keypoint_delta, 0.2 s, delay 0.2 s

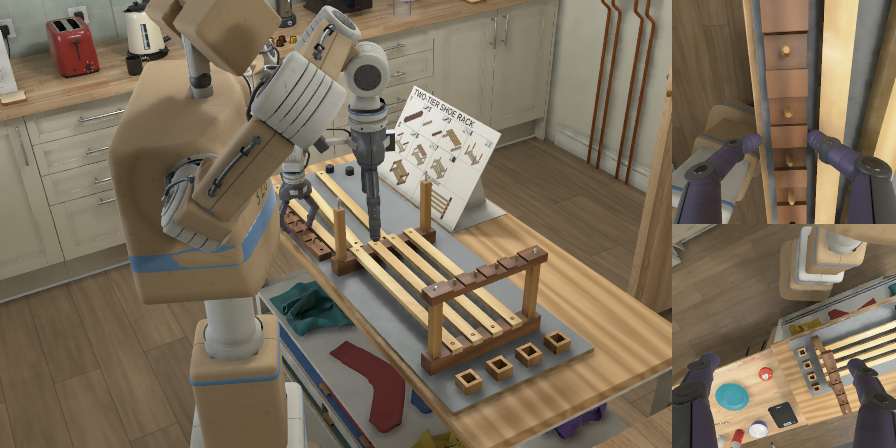R 25 635 1063, 0 100 0, -6 0 100, 126, tips 0 -74 146, 0 74 147. L -159 1119 1791, 0 100 0, 88 0 47, 46, tips 0 32 146, 0 -30 147. Base. Camera 1161, -3 53 85, 100 5 0

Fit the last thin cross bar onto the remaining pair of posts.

R500500500i500500500 L496499498504501503496501499t500500500i500499500 B500500500
